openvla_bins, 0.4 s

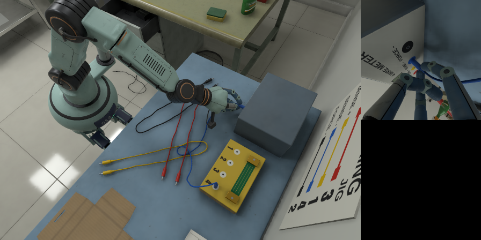R 214 -56 819, 85 13 51, -39 -50 77, 15, tips 0 28 101, 10 3 146, -8 4 146. Base. Camera 744, -6 -49 -87

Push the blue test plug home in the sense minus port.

128 128 128 128 128 128 55 128 128 129 150 140 134 105 139 135 128 128 128
